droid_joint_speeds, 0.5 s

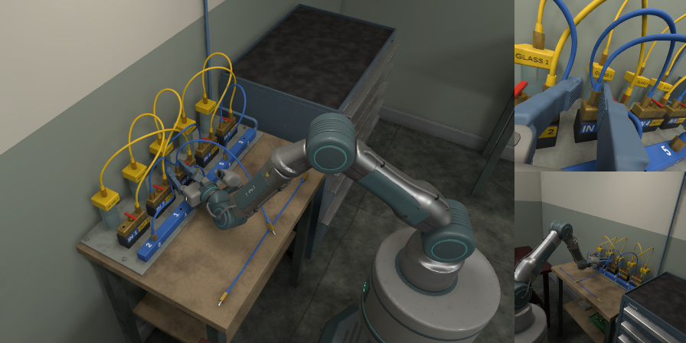R joints -17 48 100 -135 66 -23, 796 71 101, 92 -39 0, -39 -92 2, 29. Torso joints 27. Base. Camera 175 866 1051, 30 -65 -70, -90 -44 3

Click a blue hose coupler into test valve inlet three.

[-0.14, -0.15, 0.27, 0.15, 0.11, 0.00, 0.67, 0.000, 0.000, 0.000, 0.000]
